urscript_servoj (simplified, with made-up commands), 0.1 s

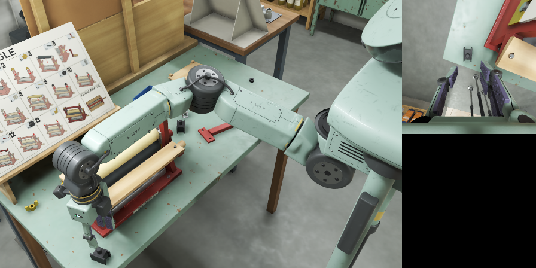R joints -11 107 -93 81 -72 90 70, 578 463 124, 0 -1 -100, 37 -93 0, 48. Torso joints 618. Base. Camera 44 703 928, 48 -56 -67, -76 -65 0
servoj([-0.2002, 1.8698, -1.6250, 1.4114, -1.2632, 1.5717, 1.2274])
rq_move(153)
set_torso([0.618])
set_base([0.000, 0.000, 0.0000])

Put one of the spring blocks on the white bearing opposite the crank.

servoj([-0.2271, 1.8565, -1.6434, 1.3570, -1.2792, 1.5622, 1.2232])
